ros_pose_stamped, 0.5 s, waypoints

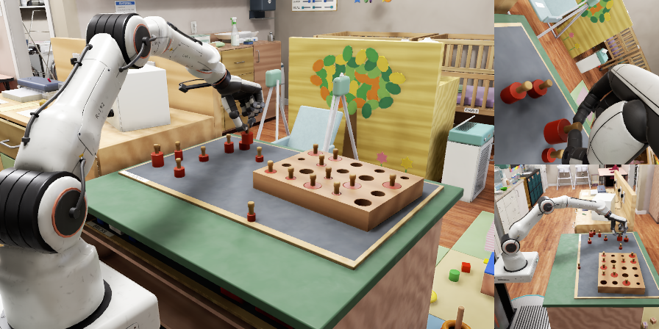R 852 254 108, 16 -31 -94, 96 25 8, 2, tips 25 49 154, 26 80 157, 9 64 88, -14 61 80, -31 60 72. Base. Camera -171 -627 494, 70 62 -35, 65 -76 -3
pose: {position: {x: 0.8520, y: 0.2539, z: 0.1085}, orientation: {x: 0.607, y: 0.774, z: -0.073, w: 0.163}}
gripper: {position: 0.0018}
thumb: {thumb_x: 0.0246, thumb_y: 0.0488, thumb_z: 0.1541}
index: {index_x: 0.0258, index_y: 0.0799, index_z: 0.1570}
middle: {middle_x: 0.0091, middle_y: 0.0639, middle_z: 0.0885}
ring: {ring_x: -0.0142, ring_y: 0.0607, ring_z: 0.0796}
little: {little_x: -0.0314, little_y: 0.0597, little_z: 0.0724}
base: {forward: 0.0000, left: 0.0000, turn_left: 0.000}

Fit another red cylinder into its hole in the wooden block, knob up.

pose: {position: {x: 0.8173, y: 0.1475, z: 0.1335}, orientation: {x: 0.730, y: 0.660, z: -0.099, w: 0.150}}
gripper: {position: 0.0000}
thumb: {thumb_x: 0.0247, thumb_y: 0.0557, thumb_z: 0.1520}
index: {index_x: 0.0269, index_y: 0.0725, index_z: 0.1535}
middle: {middle_x: 0.0092, middle_y: 0.0640, middle_z: 0.0884}
ring: {ring_x: -0.0144, ring_y: 0.0611, ring_z: 0.0795}
little: {little_x: -0.0309, little_y: 0.0597, little_z: 0.0723}
base: {forward: -0.0001, left: 0.0002, turn_left: 0.000}
